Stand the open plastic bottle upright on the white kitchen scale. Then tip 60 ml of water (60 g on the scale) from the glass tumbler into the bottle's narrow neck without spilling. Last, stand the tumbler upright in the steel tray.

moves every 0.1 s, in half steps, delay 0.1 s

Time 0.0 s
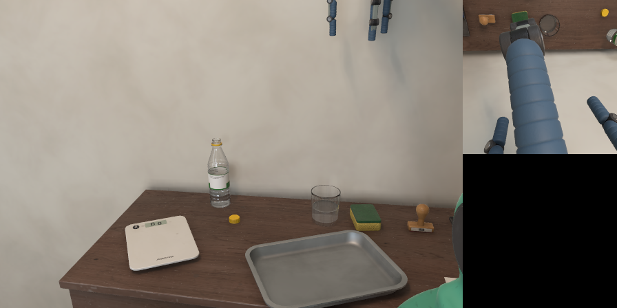C521 R576529507500600503414502449128e576434379

hold
R491504502502494499500
R478512505503482498494
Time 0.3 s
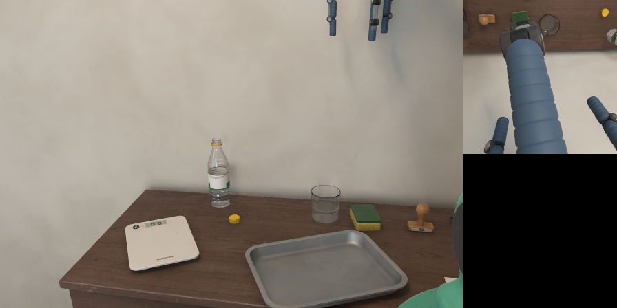C521 R576529507500600503414502449128e576434379

R463518509502470496500
R454524513503464495495
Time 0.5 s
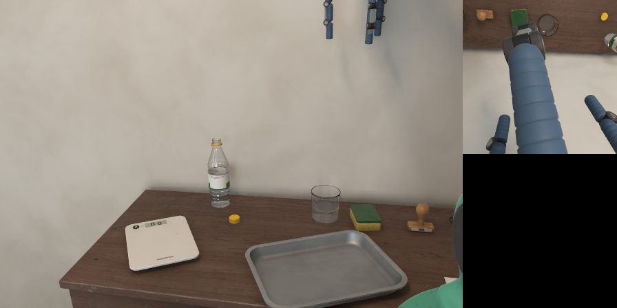C521 R573531508501600504419503441122e575434379

R446528515505456493500
R438530516507452492495
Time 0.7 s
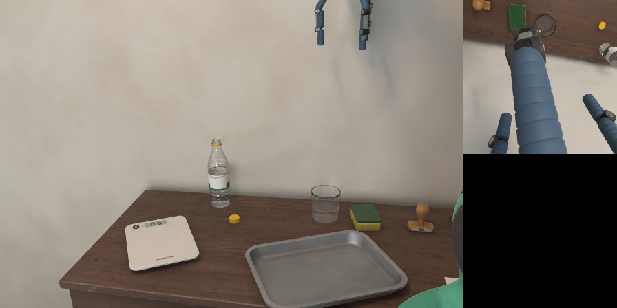C521 R568534510503600506429506430117e574434380

R437532517508450494500
R435534518508448494495
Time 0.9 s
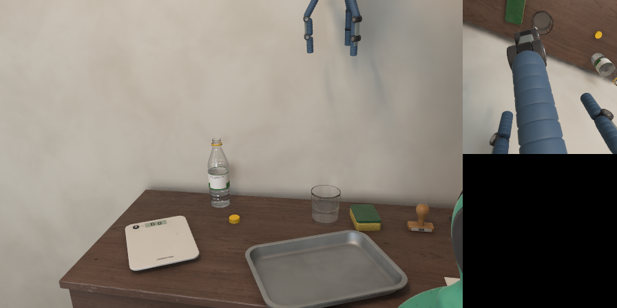C521 R560537511505600509444510418112e571435381

R437532517508448494500
R435532518508448494496
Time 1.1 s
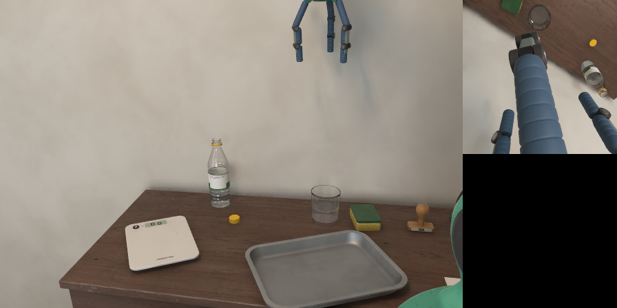C521 R553541513505599512462513408108e569436382

R435534518508448494500
R436534515508450494495
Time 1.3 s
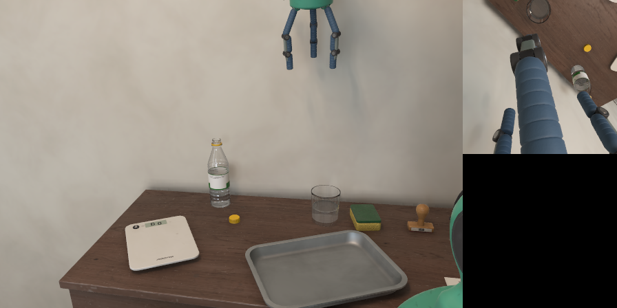C521 R546545516505599516482517403104e567436383

R436534515508450494500
R435532518508448494495
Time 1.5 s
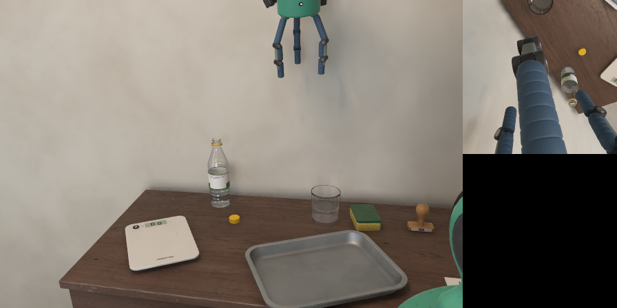C521 R539549517505598519502519402099e565437384

R435532518506448495500
R435534518505448493496
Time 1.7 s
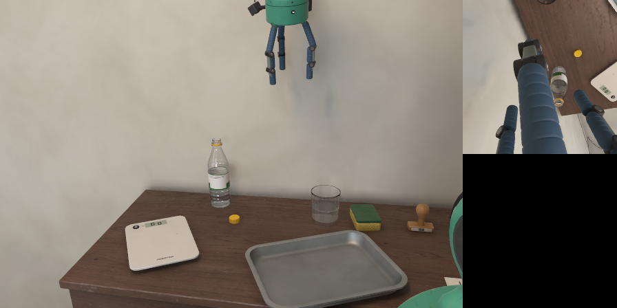C521 R532552519504597522522521405094e562438386

R436534515507448492500
R434534517508448494495
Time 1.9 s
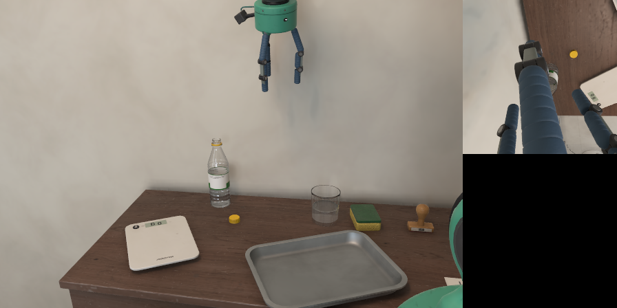C521 R525556521502597525541522411090e560440388

R434534517506448495500
R435534518506450495495
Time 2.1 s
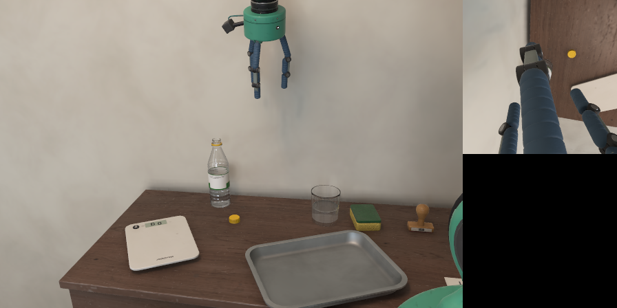C521 R517560523500596527559522422085e557441390

R434532517508448494500
R434532517508448494495
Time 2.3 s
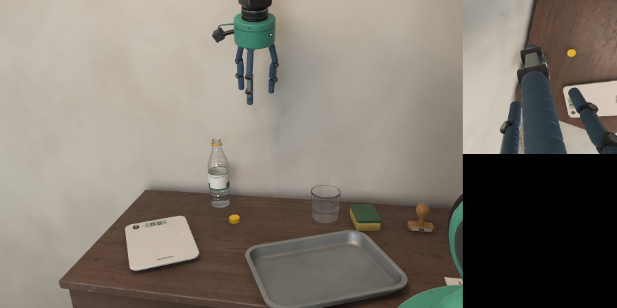C521 R510564525497596529573522435080e555443393

R435532518506448495500
R437534517506450495496
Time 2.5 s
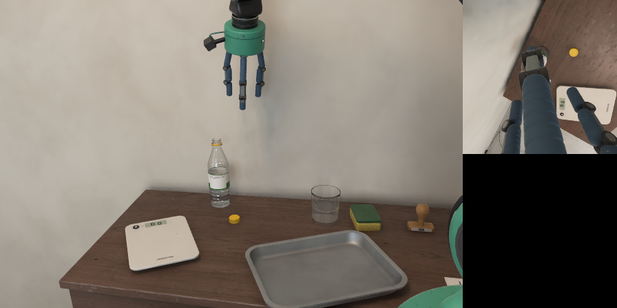C521 R503567527494595530585521452075e552445396

R440538517506452495500
R442546520506456495500
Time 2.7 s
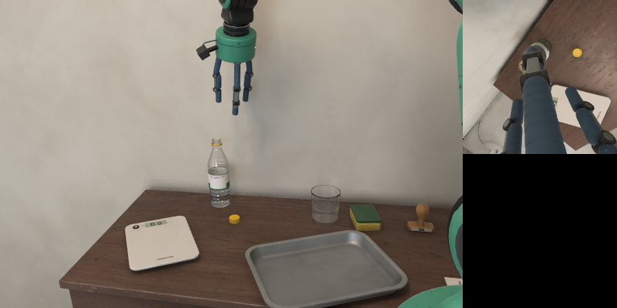C521 R496571529491595531593519470071e549447399

R453554522505468496500
R468556521503480500500
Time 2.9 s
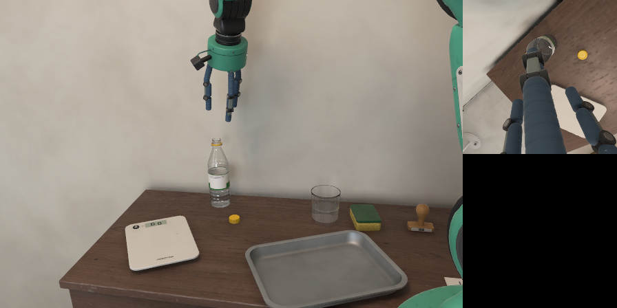C521 R490577531488594531597517485071e546450402

R479552519503488500500
R488546517503494500500
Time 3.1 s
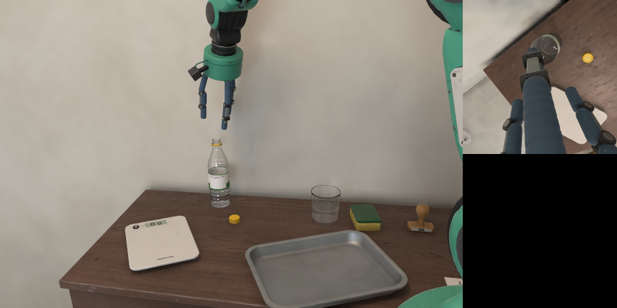C521 R486583533487594531598516492071e544454407

R493530511501498502500
hold
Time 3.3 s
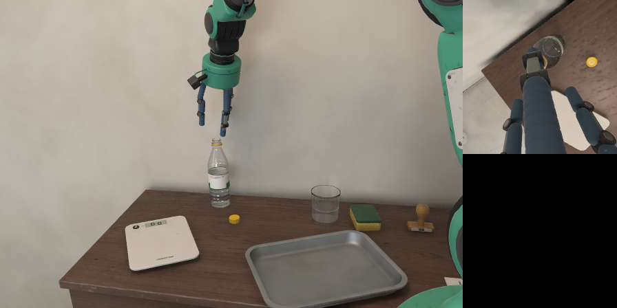C521 R485588535487594531598516493071e542456410

hold
R500500500
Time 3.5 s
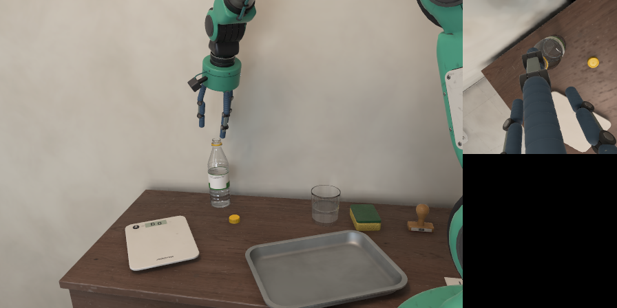C521 R485588535486594531598517494071e542457411

hold
hold
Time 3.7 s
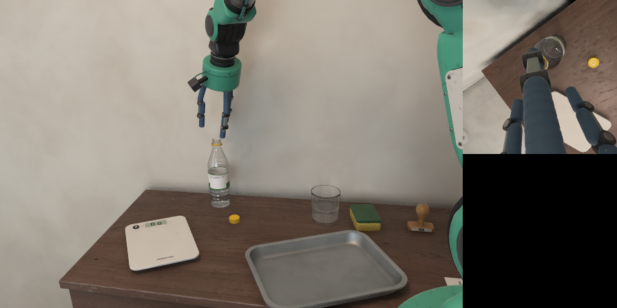C521 R485589535486594531598517493071e542457410

hold
R501500502
hold
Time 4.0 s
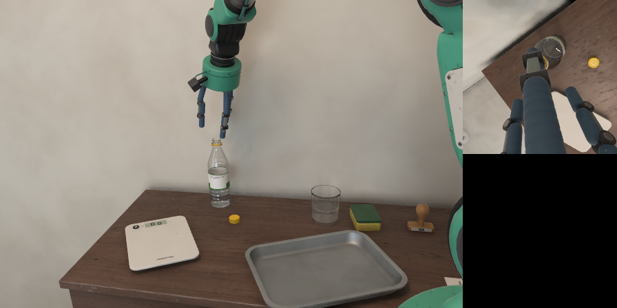C521 R485589535486594531598517493071e542457411

hold
R500502500
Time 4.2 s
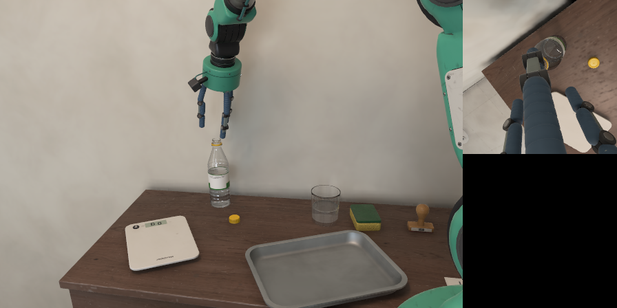C521 R485589535486594531598517493071e542457411

R501516504
R502534509500500500497
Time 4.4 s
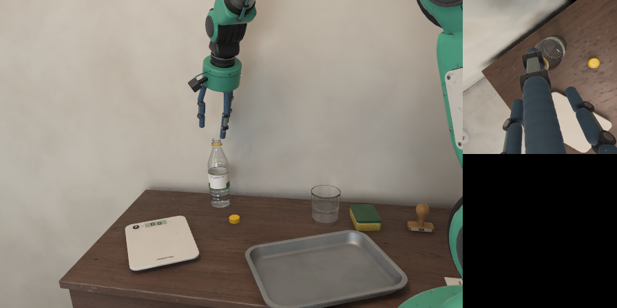C521 R485589536486594531598517493071e542457411

R502544512
R500546513500502500492
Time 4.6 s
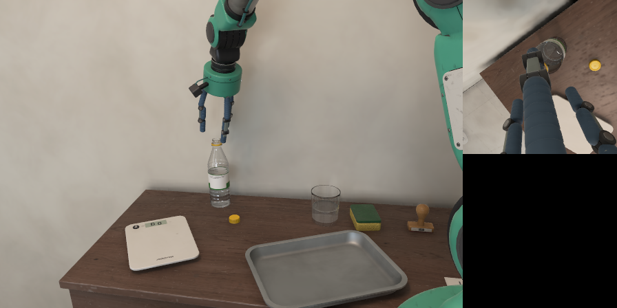C521 R485594537486594531598517493071e541459413

R498538514
R496534511501500502496
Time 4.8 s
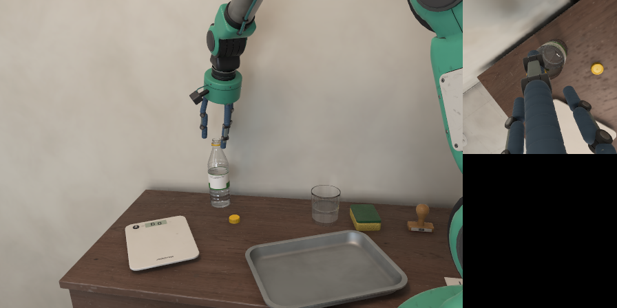C521 R485599538486594531598517493063e540462415

R495524509
R498518507
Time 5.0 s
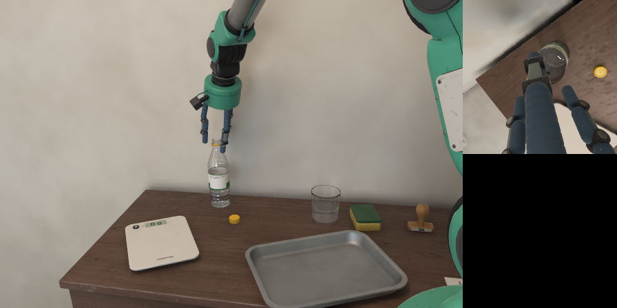C521 R485602539486594531598517493060e540464418

R498512504
R500504500
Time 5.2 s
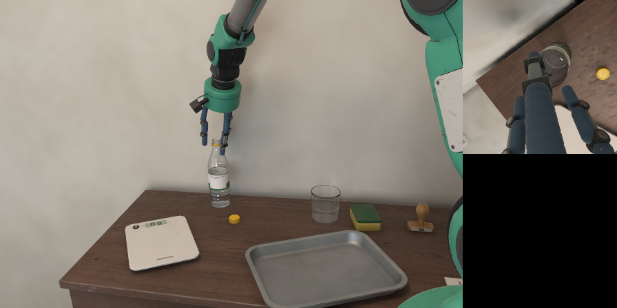C521 R484604540486594531598517493060e539465419

hold
R502498499500500500460
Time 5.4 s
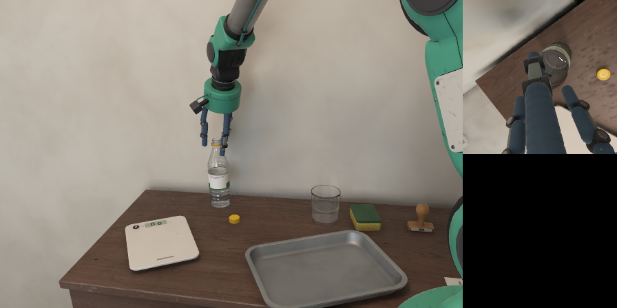C521 R484604540486594531598517493060e539466419

R500500500500500500460
R500500500500500500460
hold
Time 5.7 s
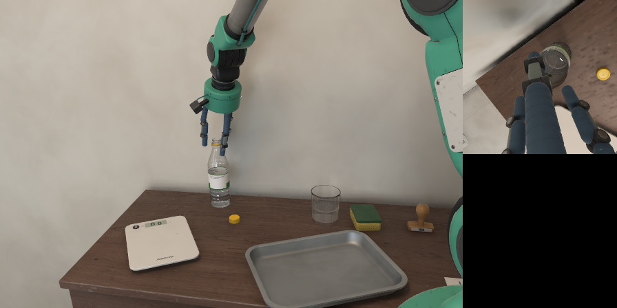C521 R484604540486594531598517493060e539466419

hold
R500498500500500500470
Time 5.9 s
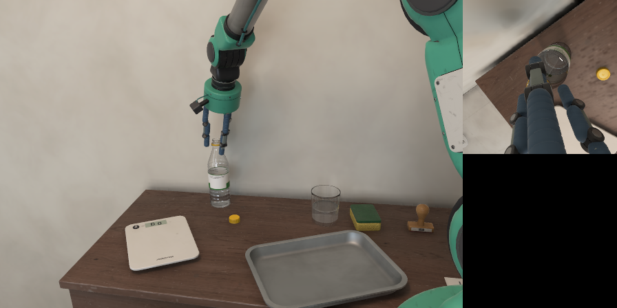C521 R484604540486594531598517493037e539466419

hold
hold
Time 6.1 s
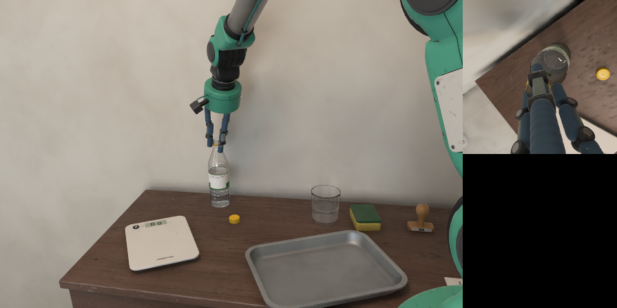C521 R484604540486594531598517493029e539466419

R500496500
R500476500
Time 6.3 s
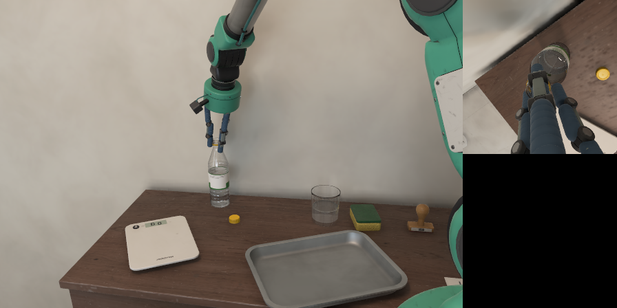C521 R484604540486594531598517493029e539466419

R499454496
R487442477500496500500
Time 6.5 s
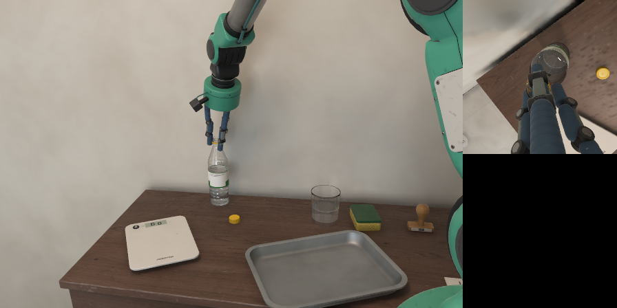C521 R484601540486594531598517493029e539465418

R472448456500494500500
R458468434500490500500
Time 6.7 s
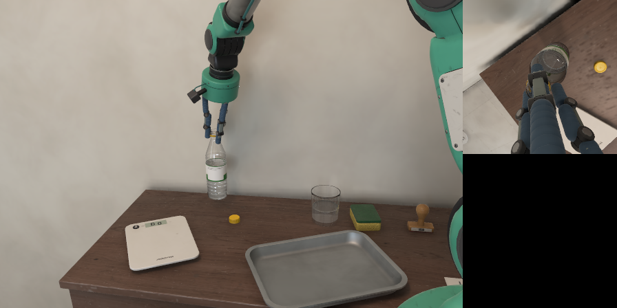C521 R482595537485594531598517495029e540462415

R447488414500486500500
R442500408499486498500
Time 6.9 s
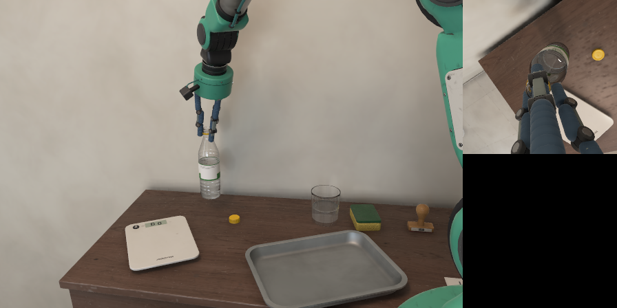C521 R477593529484594531598517499029e539458410

R442498408499486498500
R442498408498486501500
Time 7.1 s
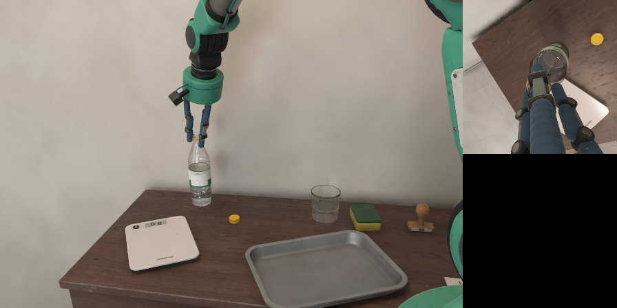C521 R471593518483594530599517504029e538455404

R444500407498486501500
R446496410498486501500
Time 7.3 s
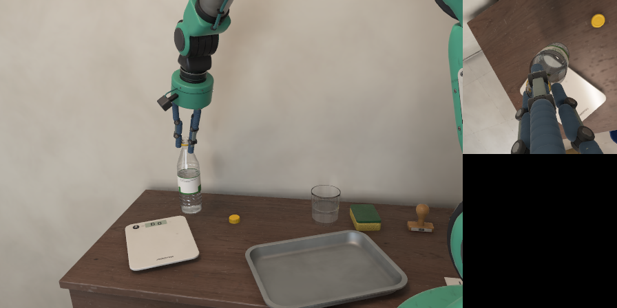C521 R464593508481594529598517509029e537453399

R448498416497488500500
R453500425497488500500
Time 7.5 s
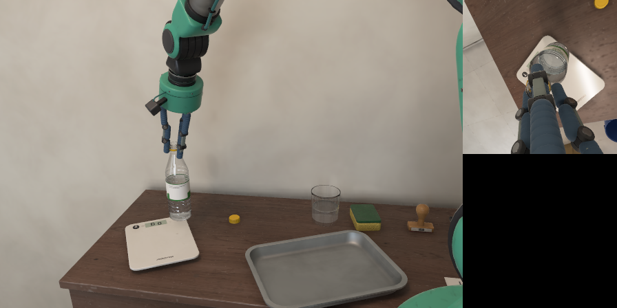C521 R459593498480594528598517514029e536451394

R457498432498490501500
R466500441498492501500
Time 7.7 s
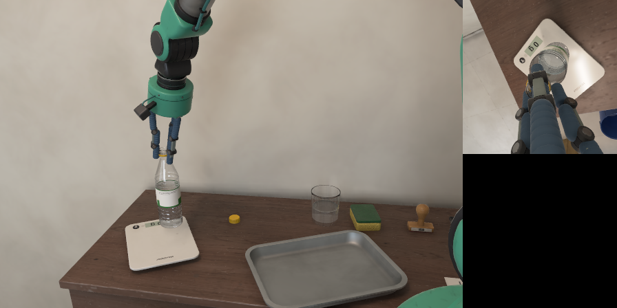C521 R453593490479594527597517518029e534450390

R471504454500492500500
R479512468500494500500
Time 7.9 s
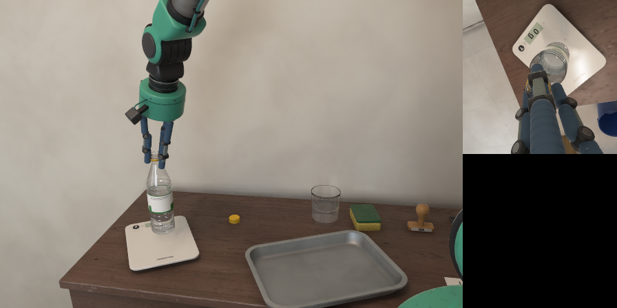C521 R450593484478594526596517521029e534449387

R488520479
R494514489498498501500
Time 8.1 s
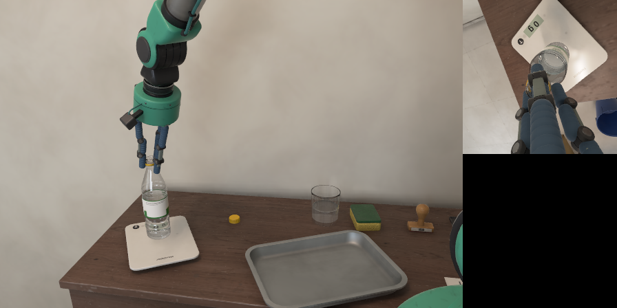C521 R448595481478594526596517523029e533449386

hold
hold
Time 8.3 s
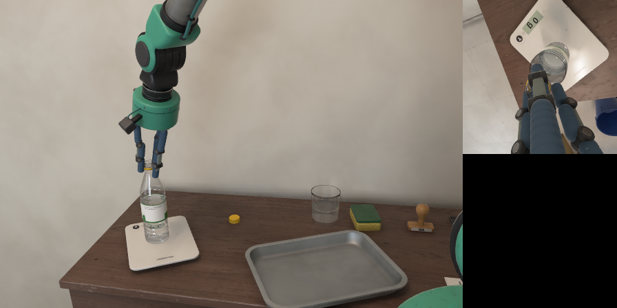C521 R447596480477594525596517523029e532450386

hold
hold
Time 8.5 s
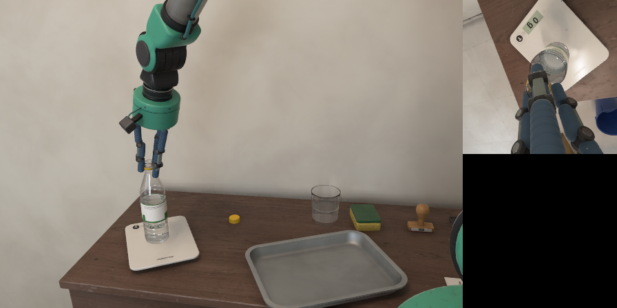C521 R447596480477594525596517523029e532450386

hold
R502496499
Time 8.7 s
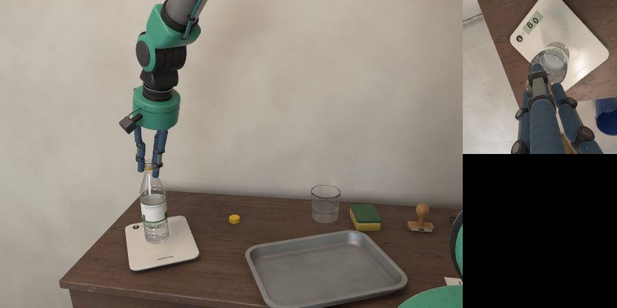C521 R447596481477594525596517523029e532450386

hold
hold
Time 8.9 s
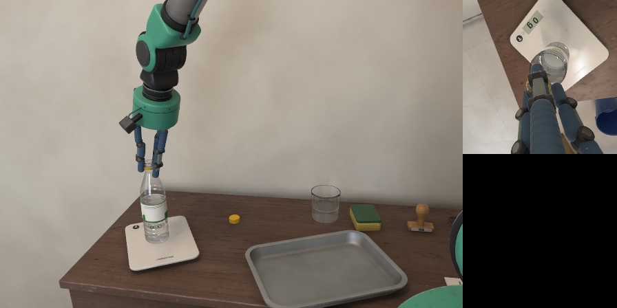C521 R447596480477594525596517523029e532450386

hold
R500506500
